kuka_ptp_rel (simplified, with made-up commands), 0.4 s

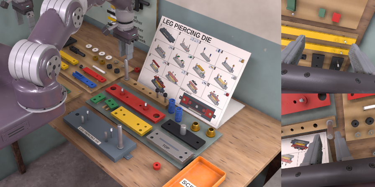R joints -23 64 10 53 0 53 23, 560 22 146, -1 -1 -100, 1 100 -1, 29. L joints 43 44 20 79 0 37 -43, 399 504 162, 0 0 -100, 0 100 0, 94. Torso joints 814. Base. Camera -302 -929 934, 56 56 -61, 71 -71 0

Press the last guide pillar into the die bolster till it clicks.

R: PTP_REL {A1 -0.08, A2 2.11, A3 -0.75, A4 -1.92, A5 0.01, A6 0.60, A7 0.08}
L: PTP_REL {A1 -0.06, A2 0.18, A3 -0.08, A4 -0.19, A5 -0.04, A6 0.14, A7 0.09}
